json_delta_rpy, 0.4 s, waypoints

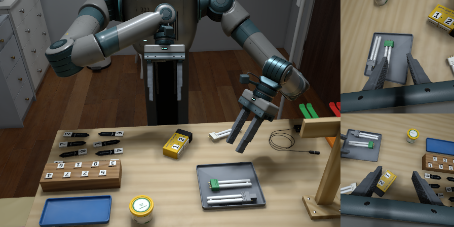R 542 41 220, 60 2 -80, 7 -100 3, 78. L 645 264 113, 36 -44 -82, -90 -39 -18, 49. Camera 1446 115 837, -80 -5 -60, -4 100 -3

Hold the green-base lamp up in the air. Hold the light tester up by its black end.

{"right": {"position": {"x": -69.4, "y": 69.8, "z": -144.9}, "rotation": {"roll": 1.0, "pitch": 6.6, "yaw": -29.4}}, "left": {"position": {"x": 74.9, "y": -39.0, "z": -45.2}, "rotation": {"roll": 5.5, "pitch": 13.6, "yaw": -13.6}}}
